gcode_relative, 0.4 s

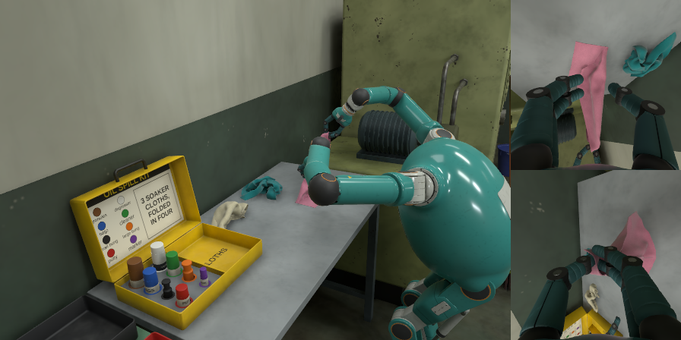R 536 -135 1115, 66 -5 -75, -75 -10 -65, 0, tips 0 -4 145, 12 3 147, -12 4 146. L 485 125 1005, 40 -49 -77, 91 28 29, 35, tips 0 27 145, 12 -26 147, -12 -25 146. Base. Camera -196 1475 1643, 54 -76 -37, -83 -56 -6

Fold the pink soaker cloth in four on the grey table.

T1 G91 G1 X6.0 Y-6.8 Z46.9 A-2.3 B-4.5 C1.3 S0.0
T2 G91 G1 X-8.8 Y-20.4 Z3.1 A-9.1 B1.1 C4.6 S35.0
